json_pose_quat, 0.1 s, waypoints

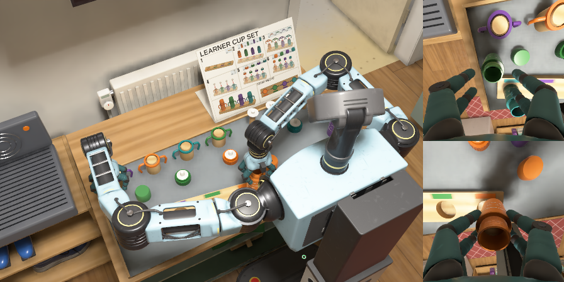R 288 66 143, 0 -1 -100, -16 -99 1, 39, tips 19 -27 130, 19 28 131, -19 28 131, -19 -28 131. L 460 508 158, 0 -1 -100, -17 -99 1, 60, tips 19 38 131, 19 -38 131, -19 -38 131, -19 38 131. Base. Camera -360 518 1403, 54 -24 -81, -45 -89 -3
{"right": {"position": [0.288, 0.066, 0.143], "rotation": [0.006, 0.997, -0.081, 0.000], "gripper": 0.039, "thumb": [0.019, -0.027, 0.130], "index": [0.019, 0.028, 0.131], "middle": [-0.019, 0.028, 0.131], "ring": [-0.019, -0.028, 0.131]}, "left": {"position": [0.460, 0.508, 0.158], "rotation": [0.003, 0.997, -0.083, 0.000], "gripper": 0.060, "thumb": [0.019, 0.038, 0.131], "index": [0.019, -0.038, 0.131], "middle": [-0.019, -0.038, 0.131], "ring": [-0.019, 0.038, 0.131]}, "base": [0.000, 0.000, 0.000]}

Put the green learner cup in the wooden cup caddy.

{"right": {"position": [0.278, 0.088, 0.134], "rotation": [0.002, 0.996, -0.084, -0.002], "gripper": 0.025, "thumb": [0.019, -0.012, 0.126], "index": [0.019, 0.004, 0.123], "middle": [-0.019, 0.005, 0.124], "ring": [-0.019, -0.004, 0.123]}, "left": {"position": [0.459, 0.508, 0.158], "rotation": [0.001, 0.997, -0.083, 0.004], "thumb": [0.019, 0.039, 0.131]}, "base": [0.000, 0.000, -0.001]}
